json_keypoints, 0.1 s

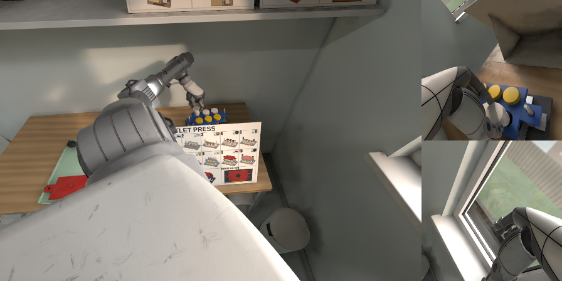R 546 -240 678, 0 0 -100, 100 0 0, 104, tips 9 -10 133, 25 112 135, 7 113 135, -11 113 131. L 414 716 132, 0 -1 -100, -50 87 -1, 22, tips 14 -24 134, 17 -75 135, 7 -49 68, -11 -47 60. Base. Head 58 53. Camera 97 65 788, 32 51 -80, 84 -54 0
{"right": {"points": [546.3, -239.4, 798.2, 484.1, -239.6, 678.4, 607.8, -239.5, 678.0], "thumb": [8.8, -9.9, 133.1], "index": [24.9, 112.3, 134.9], "middle": [6.5, 112.7, 135.3], "ring": [-11.4, 113.1, 131.3]}, "left": {"points": [413.6, 716.5, 252.1, 403.4, 733.7, 132.0, 424.1, 697.5, 132.3], "thumb": [14.2, -23.7, 134.0], "index": [16.6, -74.6, 135.4], "middle": [7.2, -48.6, 67.6], "ring": [-10.8, -47.0, 60.1]}, "base": [0.0, 0.0, 0.000], "head": [1.006, 0.921]}

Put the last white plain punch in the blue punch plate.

{"right": {"points": [544.0, -239.8, 799.1, 481.9, -239.8, 679.3, 605.6, -239.7, 678.9], "ring": [-11.4, 113.0, 131.4]}, "left": {"points": [412.5, 715.1, 225.5, 405.9, 727.1, 105.5, 419.7, 703.2, 105.5], "thumb": [14.2, -25.2, 133.5], "index": [16.6, -73.7, 134.9], "middle": [7.1, -48.1, 68.0], "ring": [-10.8, -46.3, 60.2]}}
